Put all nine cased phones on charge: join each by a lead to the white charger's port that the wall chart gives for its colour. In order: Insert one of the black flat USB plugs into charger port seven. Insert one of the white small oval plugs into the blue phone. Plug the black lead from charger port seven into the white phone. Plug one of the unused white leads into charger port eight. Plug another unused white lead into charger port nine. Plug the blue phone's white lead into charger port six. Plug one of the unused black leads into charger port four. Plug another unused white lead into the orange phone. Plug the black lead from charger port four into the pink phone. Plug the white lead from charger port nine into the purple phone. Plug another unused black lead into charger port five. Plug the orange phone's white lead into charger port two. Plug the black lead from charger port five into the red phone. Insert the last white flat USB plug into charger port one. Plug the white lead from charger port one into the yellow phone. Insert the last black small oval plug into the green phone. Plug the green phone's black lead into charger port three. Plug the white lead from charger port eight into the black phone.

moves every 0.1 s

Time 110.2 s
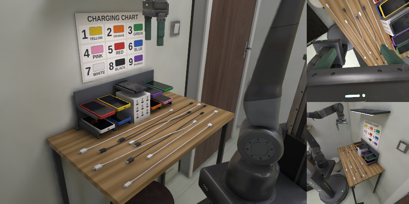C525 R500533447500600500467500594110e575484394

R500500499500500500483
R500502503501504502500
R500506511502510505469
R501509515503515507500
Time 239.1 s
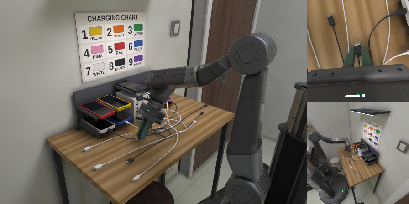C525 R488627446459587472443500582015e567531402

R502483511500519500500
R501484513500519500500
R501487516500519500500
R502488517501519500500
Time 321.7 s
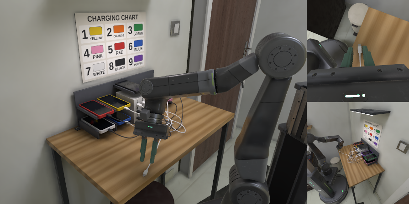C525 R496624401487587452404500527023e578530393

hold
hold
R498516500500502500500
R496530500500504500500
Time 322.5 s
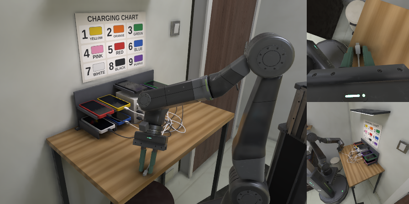C525 R495634402485587452405500530023e572530394

R500500500500500500477
hold
hold
hold
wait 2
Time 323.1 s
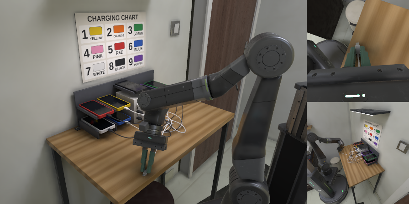C525 R495634402485587452405500530011e572530394

hold
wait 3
R505482500500504500500
R509464502500508500500
R510462505500512500500
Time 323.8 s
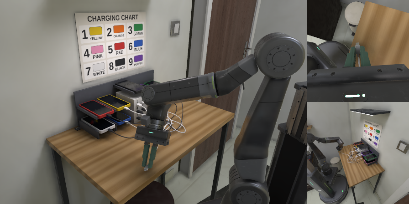C525 R497627402482587453407500536011e580530392

R508471509500516500500
R507476513500519500500
R508477515500519500500
R508479517500519500500
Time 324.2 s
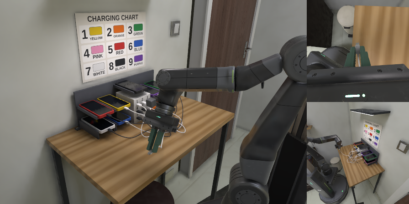C525 R500615408470587460419500559011e593531387

R508480519500519500500
R508481520500519499500
R508482521500519499500
R508484522501519500500
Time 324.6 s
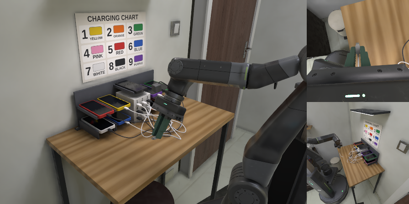C525 R504606416461587469440501580011e600533382

R509485523501519500500
R510486524500519500500
R509487525500519500500
R509488525501519500500
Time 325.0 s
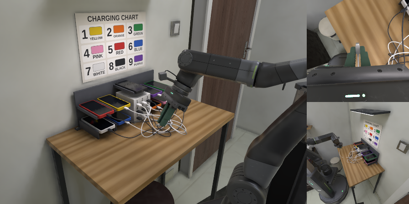C525 R508600427453587482465501594011e604534377

R510488525501519500500
R510489525500519500500
R510490526500519500500
R509490526500519500500
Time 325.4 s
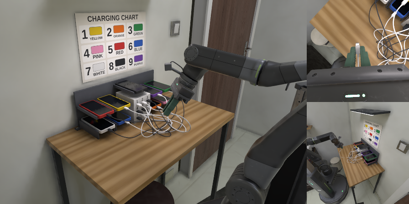C525 R512595438450586496494500600011e605535373

R508491527501519499500
R507491527501519499500
R506492528500519500500
R503493528500519500500
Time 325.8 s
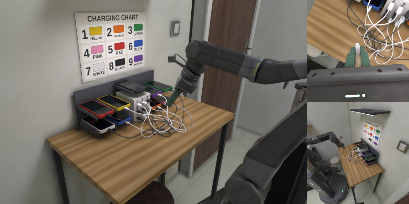C525 R516591451451587511522500597011e602535372

R500493529501519500500
R498494529501519500500
R495495528501519500500
R491496527500519500500
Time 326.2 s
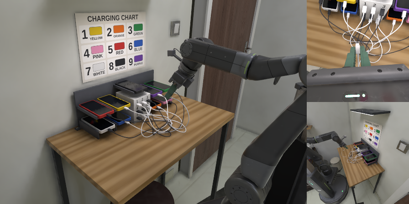C525 R515589463457587525549500587011e597533376

R487498527500518500500
R481500530501514500500
R474502534501509500500
R469507537
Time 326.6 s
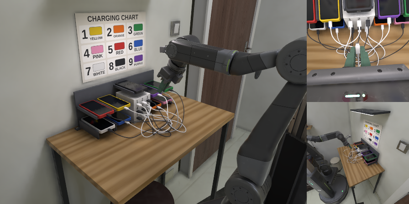C525 R507589477463587533567500575011e587531386

R468513537
R472516530
R477516522
R487509511
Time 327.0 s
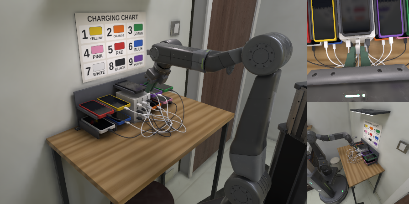C525 R494595490464587533567500574011e572531399

hold
hold
R501499499500501500500
hold
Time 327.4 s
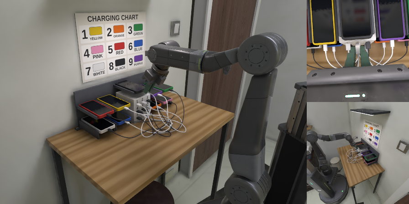C525 R493596491463587534567500574011e571531399

R500500499
hold
hold
R501499498
hold
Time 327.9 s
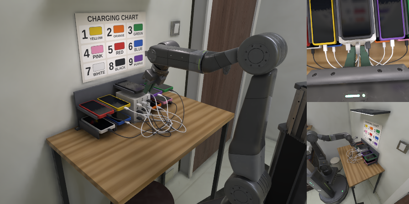C525 R493596491464587534568500574011e571531399

hold
hold
R498500502
R495500504
R494500505
